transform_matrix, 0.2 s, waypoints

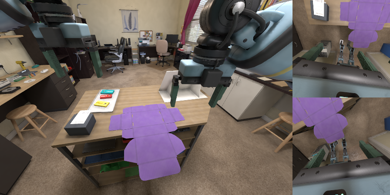R 410 -136 342, 0 0 -100, 0 -100 0, 110. L 457 211 415, 0 0 -100, 0 -100 0, 110. Base. Head 1 35. Camera 173 2 526, 82 1 -58, 2 -100 0
right matrix: 1.000 -0.001 0.000 0.410 -0.001 -1.000 0.001 -0.136 0.000 -0.001 -1.000 0.342; gripper: 0.110
left matrix: 1.000 0.002 -0.002 0.457 0.002 -1.000 0.000 0.211 -0.002 0.000 -1.000 0.415; gripper: 0.110
base: 0.000 0.000 0.000
head: 0.018 0.615

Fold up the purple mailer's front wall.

right matrix: 1.000 0.000 0.000 0.410 0.000 -1.000 0.000 -0.136 0.000 0.000 -1.000 0.343
left matrix: 1.000 0.001 0.000 0.457 0.001 -1.000 0.000 0.211 0.000 0.000 -1.000 0.416
base: 0.046 -0.015 -0.052
